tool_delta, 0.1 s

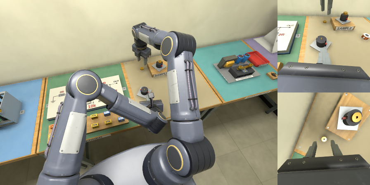R 22 616 670, 6 99 10, 75 2 -66, 44. L 52 645 406, -9 51 86, 99 0 11, 0. Camera 691, 0 82 57, 100 0 0

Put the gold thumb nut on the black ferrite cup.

R498500517498490507500 L500500500500500500500
